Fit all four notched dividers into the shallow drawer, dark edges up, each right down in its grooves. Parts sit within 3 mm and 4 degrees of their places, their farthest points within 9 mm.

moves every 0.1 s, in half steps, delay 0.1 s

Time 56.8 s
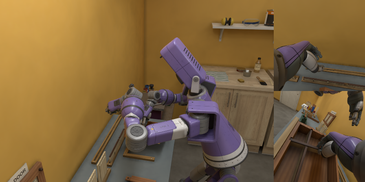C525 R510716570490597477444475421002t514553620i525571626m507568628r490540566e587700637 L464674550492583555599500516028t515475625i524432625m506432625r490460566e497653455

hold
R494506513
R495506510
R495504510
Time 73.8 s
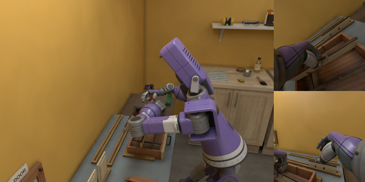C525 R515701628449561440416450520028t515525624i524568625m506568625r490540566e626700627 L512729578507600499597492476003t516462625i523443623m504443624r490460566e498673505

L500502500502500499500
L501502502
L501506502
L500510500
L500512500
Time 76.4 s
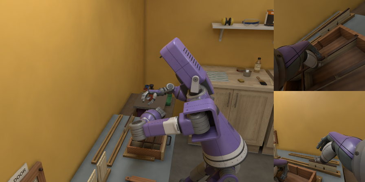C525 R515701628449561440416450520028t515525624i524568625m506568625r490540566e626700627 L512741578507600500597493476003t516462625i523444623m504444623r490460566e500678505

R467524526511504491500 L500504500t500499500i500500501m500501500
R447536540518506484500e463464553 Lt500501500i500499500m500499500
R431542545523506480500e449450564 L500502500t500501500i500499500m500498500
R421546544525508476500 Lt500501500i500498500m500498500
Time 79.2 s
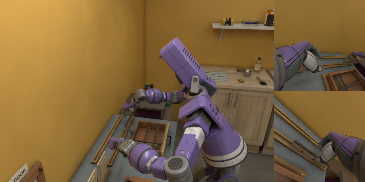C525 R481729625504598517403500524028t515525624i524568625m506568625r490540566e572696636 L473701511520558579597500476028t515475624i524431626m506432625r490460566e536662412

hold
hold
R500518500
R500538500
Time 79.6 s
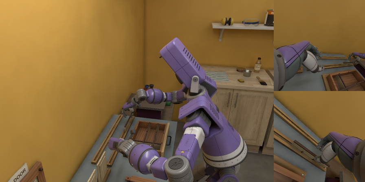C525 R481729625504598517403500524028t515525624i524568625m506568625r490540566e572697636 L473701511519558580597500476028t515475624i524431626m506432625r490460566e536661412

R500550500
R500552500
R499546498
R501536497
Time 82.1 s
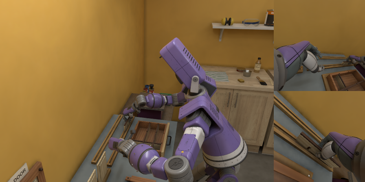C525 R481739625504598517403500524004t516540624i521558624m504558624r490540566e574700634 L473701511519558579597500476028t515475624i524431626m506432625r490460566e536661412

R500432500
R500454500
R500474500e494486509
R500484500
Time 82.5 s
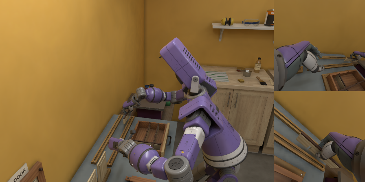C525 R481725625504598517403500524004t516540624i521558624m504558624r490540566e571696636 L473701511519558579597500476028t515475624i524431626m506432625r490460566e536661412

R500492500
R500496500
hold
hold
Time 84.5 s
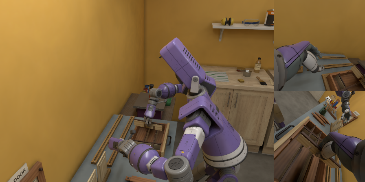C525 R519723586484598506474502403004t516540624i521558624m504558624r490540566e591681648 L473701511519558579597500476028t515475624i524431626m506432625r490460566e536662412

R506516494500494500500
R502506499
R501502502
hold
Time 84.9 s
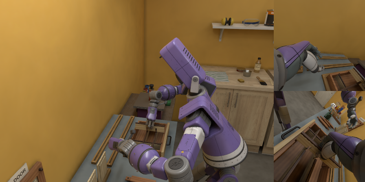C525 R521727584483599505482502402004t516540624i521558624m504558624r490540566e590683648 L473701511519558579597500476028t515475624i524431626m506432625r490460566e536662412

R500500500
hold
hold
R500506500
R503512501500502500500
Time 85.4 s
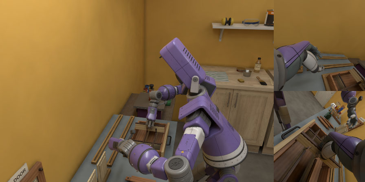C525 R521727584484599505482502402004t516540624i521558624m504558624r490540566e591683648 L473701511519558579597500476028t515475624i524431626m506432625r490460566e536662412

R503514501
R500512500
R500510500
R498510501
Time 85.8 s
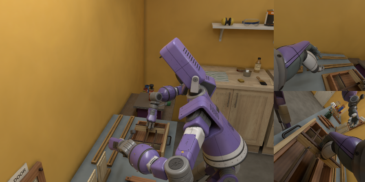C525 R521730584484599505481502402004t516540624i521558624m504558624r490540566e591683647 L473701511519558579597500476028t515475624i524431626m506432625r490460566e536662412

R494508502
R492506503
R494506502
R498508501
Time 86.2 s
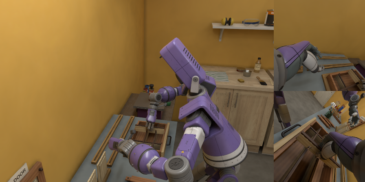C525 R521731584484599505481502402004t516540624i521559624m504558624r490540566e591684647 L473701511519558579597500476028t515475624i524431626m506432625r490460566e536662412

R503508501
R506506498
R506506498
R504506499
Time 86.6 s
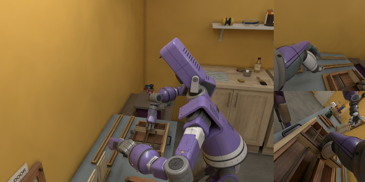C525 R521732584483598505481502402003t516540624i521558624m504558624r490540566e592684647 L473701511519558579597500476028t515475624i524431626m506432625r490460566e536662412

hold
R502504499
hold
hold
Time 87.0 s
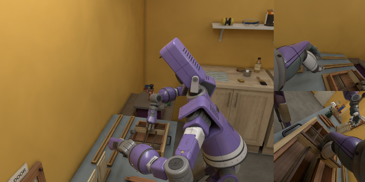C525 R521733584483598505481502402004t516540624i521558624m504558624r490540566e592684647 L473701511519558579597500476028t515475624i524431626m506432625r490460566e536662412

R502508499
R500514500
R500518500
R503520501
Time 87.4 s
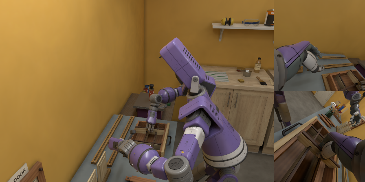C525 R521734584483598505481502402004t516540624i521558624m504558624r490540566e592685647 L473701511519558579597500476028t515475624i524431626m506432625r490460566e536662412

R506518498
R508514497
R502510499
R496508501
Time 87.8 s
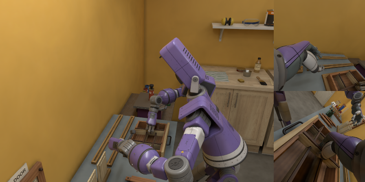C525 R521736584483598505481502402004t515540624i521558624m504558624r490540566e592686646 L473701511519558579597500476028t515475624i524431626m506432625r490460566e536661412

R500508500
R506506498
R504508499
R500510500
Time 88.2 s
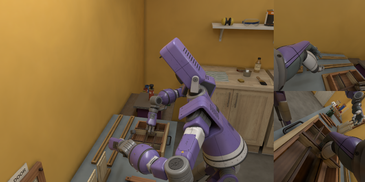C525 R521737584483598505481502402003t515540624i521558624m504558624r490540566e592686646 L473701511519558579597500476028t515475624i524431626m506432625r490460566e536662412

R500518500
R500526500
R500528500
R502526499
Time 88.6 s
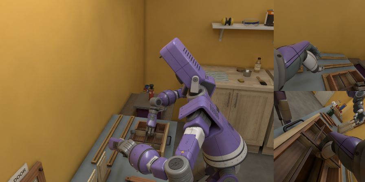C525 R521741584483598505481502402003t515540624i521559624m504558624r490540566e592687645 L473701511519558579597500476028t515475624i524431626m506432625r490460566e536662412

R502520499
R500514500
R500510500
hold
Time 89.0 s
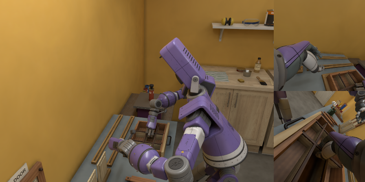C525 R521744584483598505481502402003t515540624i521558624m504558624r490540566e593689645 L473701511519558579597500476028t515475624i524431626m506432625r490460566e536661412

hold
Rt499505498i500493497m500493497
R500504500t500502499i500498499m500498499
Rt500501500i500501500m500501500
R501502502t500501500i500502501
R501500502t500500499i500502500m500502500
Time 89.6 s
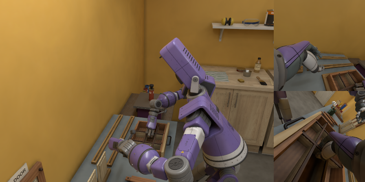C525 R521744584484599505481502402007t515537625i521559624m504558624r490540566e593689644 L473701511519558579597500476028t515475624i524431626m506432625r490460566e536662412

R500494500t500498499i500503500m500503500
R500474500t500493499i500507500m500506500
R498450501t500488500i501510501m501509501
R498432501m502506501
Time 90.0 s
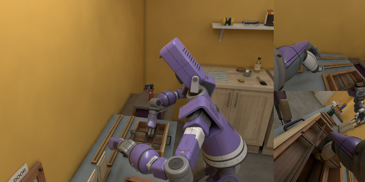C525 R521740584483598505481502402016t515533624i522565624m504564624r490540566e593688645 L473701511519558579597500476028t515475624i524431626m506432625r490460566e536662412

R497424507498500501500i502503501
R489432534489504505500i501499501
R478442562478510507500i501497501
R476466587469514508500i500498500
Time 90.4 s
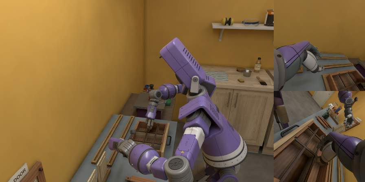C525 R519725589481598500479496402029t515525624i523570625m506568625r490540566e593680649 L473701511519558580597500476028t515475624i524431626m506432625r490460566e536661412

R477482604463516512500
R487486611457520514500
R502484606455522515500
R512484576466518513500e523438506
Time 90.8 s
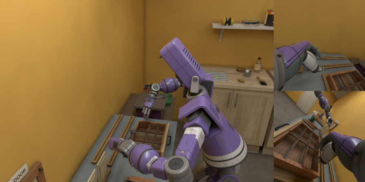C525 R515719610472593474468466411028t515525624i523568625m506568625r490540566e603668652 L473701511519558580597500476028t515475624i524431626m506432625r490460566e536662412

R510486541478512510500e505438508
R507488517484508505500e505474504
R510490515486508504500e521514496
R515490519486508504500
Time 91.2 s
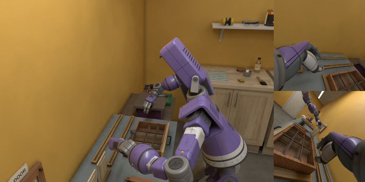C525 R516716618463585462464449422028t515525624i523568625m506568625r490540566e606657653 L473701511519558580597500476028t515475624i524431626m506432625r490460566e537661412

R516490521486506504500
R514488517486506504500
R513488516486506504500e528538484
R513488516486506504500e525540484
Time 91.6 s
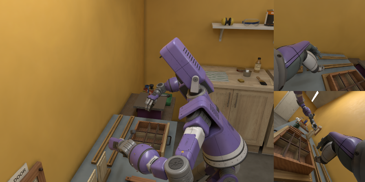C525 R519713622458579455462440430028t515525624i523568625m506568625r490540566e612665650 L473701511519558579597500476028t515475624i524431626m506432625r490460566e537661412

R521474517475512509500e541562468
R536456515461518514500e561592443
R538454511461518514500e555590438
R527466504474512508500e532564450
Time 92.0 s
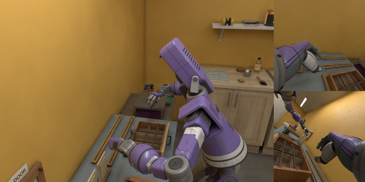C525 R525705625448565444460424449028t515525624i523568625m506568625r490540566e622679643 L473701511519558579597500476028t515475624i524431626m506432625r490460566e536661412

R513480501486506504500e515540469
R503492501492502503500e503524483
Re499514491
hold
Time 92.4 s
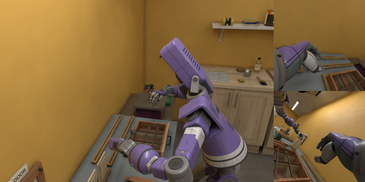C525 R527701625444557441461418458028t515525624i523568625m506568625r490540566e627689635 L473701511519558579597500476028t515475624i524431626m506432625r490460566e536661412

hold
hold
hold
hold
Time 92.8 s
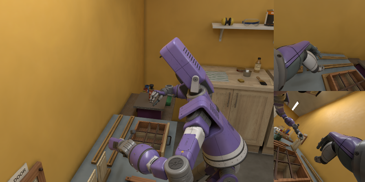C525 R527701625444557441461418458028t515525624i523568625m506568625r490540566e626689635 L473701511519558579597500476028t515475624i524431626m506432625r490460566e536661412

hold
hold
hold
hold
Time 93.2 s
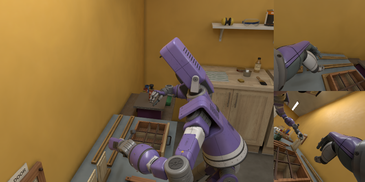C525 R527701625444557441461418458028t515525624i523568625m506568625r490540566e626689635 L473701511519558579597500476028t515475624i524431626m506432625r490460566e536661412

hold
hold
hold
hold
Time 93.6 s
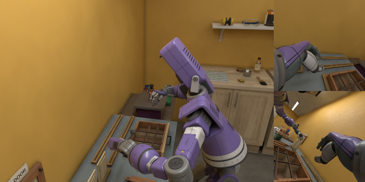C525 R527701625444557441461418458028t515525624i523568625m506568625r490540566e626689635 L473701511519558579597500476028t515475624i524431626m506432625r490460566e536661412

done
